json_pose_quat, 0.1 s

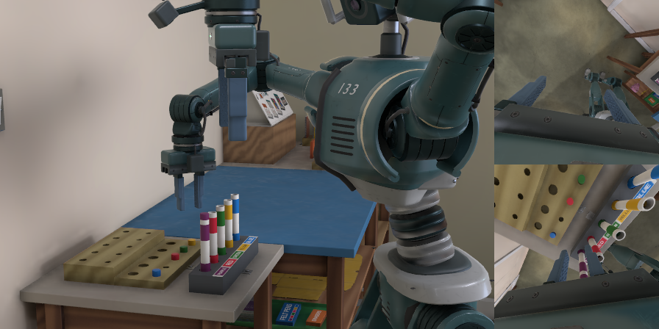R 383 -283 166, 0 1 -100, -92 -39 0, 32. L 358 402 436, 0 0 -100, 0 -100 0, 110. Base. Camera 451 1312 563, -12 -97 -19, -99 12 -1
{"right": {"position": [0.383, -0.283, 0.166], "rotation": [0.002, -0.833, 0.554, 0.004], "gripper": 0.032}, "left": {"position": [0.358, 0.402, 0.436], "rotation": [0.000, 1.000, 0.000, 0.000], "gripper": 0.110}, "base": [0.000, 0.000, 0.000]}

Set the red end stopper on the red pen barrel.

{"right": {"position": [0.399, -0.324, 0.133], "rotation": [0.001, -0.833, 0.553, 0.002], "gripper": 0.034}}
